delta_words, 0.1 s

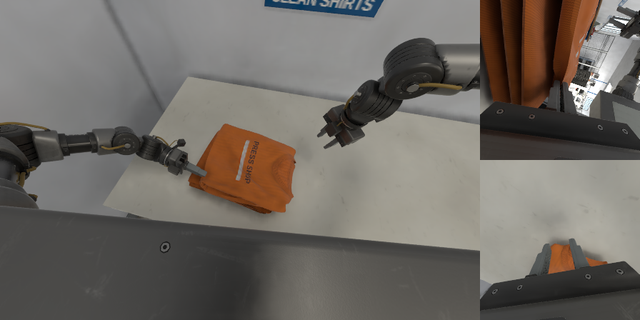R 293 470 352, -8 98 19, 37 21 -90, 36. L -136 562 267, 89 31 -34, 29 -95 -11, 4. Base. Head 5 60. Camera 642, 0 87 50, 100 0 0

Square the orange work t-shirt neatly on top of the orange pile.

R right 0 L left 2 up 2 away 1 tipaway 0 open 2 B500500500 E500500
